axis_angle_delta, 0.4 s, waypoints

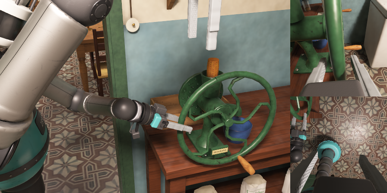R 441 -108 584, 0 0 -100, 0 -100 0, 80. L 507 116 219, 89 5 -45, 5 -100 -2, 46. Camera 195 -621 743, 21 86 -46, 97 -25 -3

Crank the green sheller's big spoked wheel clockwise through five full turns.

right position: 0.0 0.0 0.0
left position: 2.7 0.0 -11.4; rotation: -0.20 -0.98 0.09 9.2
